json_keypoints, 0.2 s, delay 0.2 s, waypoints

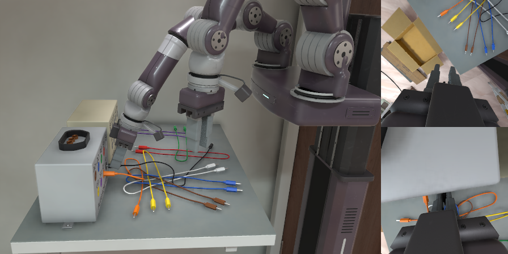R 579 54 67, 36 0 -93, 0 -100 0, 12. L 372 308 237, 4 -4 -100, -72 -70 0, 25. Base. Camera 465 989 524, -10 -93 -34, -99 10 4
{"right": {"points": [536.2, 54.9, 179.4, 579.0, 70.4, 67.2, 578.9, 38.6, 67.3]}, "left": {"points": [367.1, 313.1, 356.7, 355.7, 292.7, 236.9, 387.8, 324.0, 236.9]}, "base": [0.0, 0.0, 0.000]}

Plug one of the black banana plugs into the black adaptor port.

{"right": {"points": [540.3, 56.0, 179.4, 583.0, 64.7, 67.1, 582.9, 44.7, 67.3]}, "left": {"points": [367.0, 313.1, 356.7, 356.0, 292.5, 236.9, 387.9, 323.9, 237.0]}}
